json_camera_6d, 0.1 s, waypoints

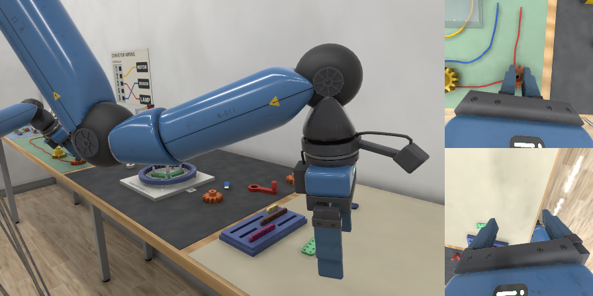R 154 129 444, 15 94 30, -43 33 -84, 94. L -539 25 1226, 46 69 56, 64 18 -75, 18. Base. Camera 360, -4 -96 -26
{"right": {"position": [0.154, 0.129, 0.444], "rotation": [0.893, 0.001, -0.450, -0.425, 0.331, -0.842], "gripper": 0.094}, "left": {"position": [-0.539, 0.025, 1.226], "rotation": [0.618, -0.701, 0.356, 0.639, 0.183, -0.747], "gripper": 0.018}, "base": [0.000, 0.000, 0.000]}

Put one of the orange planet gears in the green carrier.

{"right": {"position": [0.154, 0.128, 0.444], "rotation": [0.893, 0.001, -0.450, -0.425, 0.331, -0.842], "gripper": 0.094}, "left": {"position": [-0.541, -0.014, 1.216], "rotation": [0.616, -0.703, 0.354, 0.635, 0.178, -0.752], "gripper": 0.000}, "base": [0.000, 0.000, 0.000]}
